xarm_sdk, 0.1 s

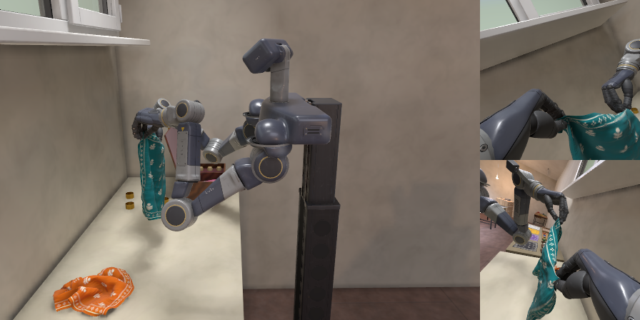R 482 -182 1162, -19 47 -86, 36 85 39, 0, tips 15 43 124, 22 51 126, 6 44 123, -13 47 122, -28 49 109. L 482 -7 1266, 44 -41 -79, -76 30 -58, 0, tips 15 -42 125, 22 -52 126, 6 -47 124, -12 -47 122, -28 -49 109. Base. Camera 183 1204 1542, -2 -96 -29, -100 2 0
right.set_servo_cartesian([481.7, -181.7, 1161.7, 155.9, -19.2, 165.4])
right.set_gripper_position(0)
right.move_thumb(14.6, 43.1, 124.0)
right.move_index(22.0, 51.1, 125.9)
right.move_middle(5.7, 44.3, 123.3)
right.move_ring(-12.6, 46.5, 122.0)
right.move_little(-27.6, 48.6, 109.1)
left.set_servo_cartesian([482.1, -7.1, 1265.6, -144.0, -10.6, -118.9])
left.set_gripper_position(0)
left.move_thumb(14.9, -41.8, 124.7)
left.move_index(21.6, -52.4, 126.3)
left.move_middle(5.7, -47.4, 124.5)
left.move_ring(-12.5, -47.2, 121.7)
left.move_little(-27.6, -48.9, 108.8)
base.move(0.0, 0.0, 0.0)

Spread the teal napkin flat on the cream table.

right.set_servo_cartesian([479.4, -172.1, 1152.9, 158.1, -21.3, 163.2])
right.set_gripper_position(4)
right.move_thumb(20.3, 80.7, 101.9)
right.move_index(18.3, 25.8, 112.5)
right.move_middle(4.8, 36.7, 118.6)
right.move_little(-27.5, 48.5, 109.1)
left.set_servo_cartesian([479.1, -15.5, 1278.4, -140.9, -7.2, -115.4])
left.move_thumb(20.7, -82.6, 100.6)
left.move_index(18.5, -26.8, 112.9)
left.move_middle(4.8, -36.8, 118.4)
left.move_little(-27.5, -48.8, 108.8)
base.move(-0.1, 0.0, 0.0)
